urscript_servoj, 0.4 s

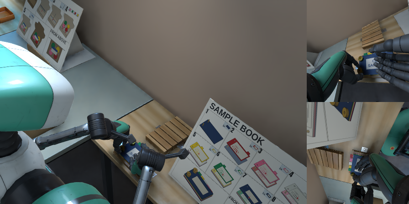R joints 16 5 -28 110 26 -81 153, 477 55 64, 48 84 -27, -13 -24 -96, 17, tips 15 31 125, 21 63 125, 4 63 125, -12 63 121, -28 65 110. L joints 14 21 -33 123 -10 -95 56, 446 132 39, 1 -1 -100, -93 -38 -1, 10, tips 15 -29 125, 15 -64 126, 6 -43 69, -9 -40 62, -21 -39 56. Torso joints 221. Base. Camera -55 -510 1000, 52 52 -68, 73 -68 4
servoj([0.2797, 0.0883, -0.4932, 1.9216, 0.4516, -1.4068, 2.6682]) # right
rq_move(211) # right
set_thumb([0.015, 0.031, 0.125]) # right
set_index([0.021, 0.063, 0.125]) # right
set_middle([0.004, 0.063, 0.125]) # right
set_ring([-0.012, 0.063, 0.121]) # right
set_little([-0.028, 0.065, 0.110]) # right
servoj([0.2506, 0.3614, -0.5674, 2.1415, -0.1818, -1.6526, 0.9789]) # left
rq_move(229) # left
set_thumb([0.015, -0.029, 0.125]) # left
set_index([0.015, -0.064, 0.126]) # left
set_middle([0.006, -0.043, 0.069]) # left
set_ring([-0.009, -0.040, 0.062]) # left
set_little([-0.021, -0.039, 0.056]) # left
set_torso([0.221])
set_base([0.000, 0.000, 0.0000])

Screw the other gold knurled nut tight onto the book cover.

servoj([0.2741, 0.0890, -0.4929, 1.9191, 0.4524, -1.3942, 2.6639]) # right
rq_move(206) # right
set_middle([0.004, 0.066, 0.126]) # right
servoj([0.3194, 0.1166, -0.5844, 1.9658, -0.5019, -1.9496, 1.3093]) # left
rq_move(255) # left
set_thumb([0.016, -0.036, 0.123]) # left
set_index([0.016, -0.055, 0.124]) # left
set_middle([0.006, -0.044, 0.073]) # left
set_ring([-0.009, -0.040, 0.065]) # left
set_little([-0.021, -0.039, 0.059]) # left
